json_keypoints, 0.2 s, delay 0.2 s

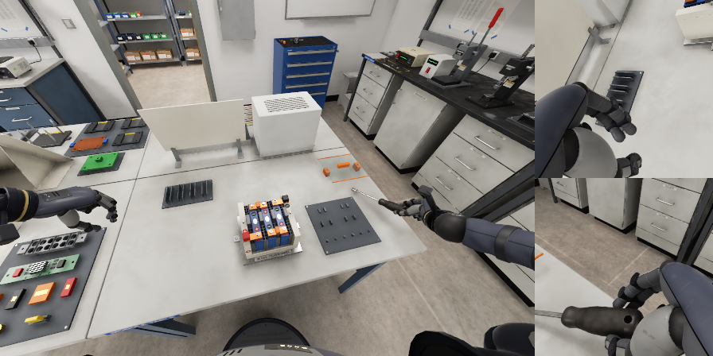R 484 -514 82, 46 26 -85, 50 -87 0, 27, tips 15 26 124, 23 68 126, 6 69 125, -10 40 59, -21 40 54. L 392 400 243, -1 0 -100, -82 57 1, 19, tips 15 -30 124, 24 -64 125, 7 -64 125, -10 -40 66, -22 -39 60. Base. Camera 129 -4 675, 67 -4 -74, -5 -100 0
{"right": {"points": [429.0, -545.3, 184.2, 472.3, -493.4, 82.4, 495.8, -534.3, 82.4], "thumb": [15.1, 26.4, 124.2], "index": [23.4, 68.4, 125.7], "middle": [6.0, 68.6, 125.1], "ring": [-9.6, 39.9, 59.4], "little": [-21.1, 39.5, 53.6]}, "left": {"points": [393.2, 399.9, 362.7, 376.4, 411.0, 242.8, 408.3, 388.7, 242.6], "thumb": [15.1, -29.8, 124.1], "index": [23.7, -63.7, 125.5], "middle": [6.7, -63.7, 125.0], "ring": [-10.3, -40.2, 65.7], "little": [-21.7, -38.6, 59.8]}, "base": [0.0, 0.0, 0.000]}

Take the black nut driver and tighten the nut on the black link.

{"right": {"points": [441.9, -537.2, 273.7, 476.2, -498.9, 164.1, 492.4, -526.8, 164.2], "thumb": [16.0, 37.5, 121.4], "index": [22.9, 63.2, 124.5], "middle": [6.0, 63.6, 123.7], "ring": [-9.6, 40.9, 56.6], "little": [-21.2, 40.7, 51.9]}, "left": {"points": [393.1, 400.1, 362.6, 376.2, 411.3, 242.7, 408.3, 388.8, 242.5], "thumb": [15.3, -29.8, 124.1], "index": [23.8, -63.7, 124.9], "middle": [6.6, -62.9, 125.0], "ring": [-10.3, -40.1, 65.6], "little": [-21.4, -38.6, 59.9]}, "base": [0.1, 0.0, 0.000]}
